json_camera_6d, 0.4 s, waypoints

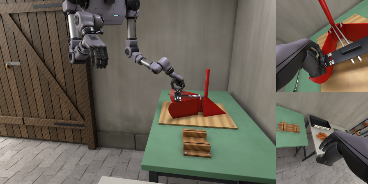R -169 -123 840, 2 96 29, 62 21 -75, 27, tips 15 26 125, 22 68 126, 5 68 125, -13 68 121, -33 69 109. L 291 -15 1353, 2 95 30, -100 2 0, 5, tips 15 -32 109, 22 -58 109, 5 -45 63, -12 -43 56, -28 -40 51. Base. Camera 516, -3 -96 -29
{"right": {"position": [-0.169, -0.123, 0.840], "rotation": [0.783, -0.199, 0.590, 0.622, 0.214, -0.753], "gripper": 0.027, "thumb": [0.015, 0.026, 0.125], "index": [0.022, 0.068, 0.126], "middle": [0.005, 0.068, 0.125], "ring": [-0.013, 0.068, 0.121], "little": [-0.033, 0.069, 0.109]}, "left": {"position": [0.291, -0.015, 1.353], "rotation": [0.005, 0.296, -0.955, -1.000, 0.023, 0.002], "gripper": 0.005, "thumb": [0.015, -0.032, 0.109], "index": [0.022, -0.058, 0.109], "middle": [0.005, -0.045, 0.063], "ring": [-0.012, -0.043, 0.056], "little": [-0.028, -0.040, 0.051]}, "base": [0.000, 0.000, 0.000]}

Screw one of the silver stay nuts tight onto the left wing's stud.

{"right": {"position": [-0.169, -0.123, 0.840], "rotation": [0.783, -0.198, 0.590, 0.622, 0.213, -0.754], "gripper": 0.027, "thumb": [0.015, 0.026, 0.125], "index": [0.023, 0.068, 0.126], "middle": [0.005, 0.068, 0.125], "ring": [-0.013, 0.069, 0.122], "little": [-0.033, 0.068, 0.109]}, "left": {"position": [0.291, -0.013, 1.352], "rotation": [-0.743, 0.215, -0.633, -0.668, -0.202, 0.716], "gripper": 0.000, "thumb": [0.017, -0.040, 0.105], "index": [0.021, -0.049, 0.105], "middle": [0.005, -0.045, 0.063], "ring": [-0.012, -0.043, 0.056], "little": [-0.028, -0.040, 0.051]}, "base": [0.000, 0.000, 0.000]}
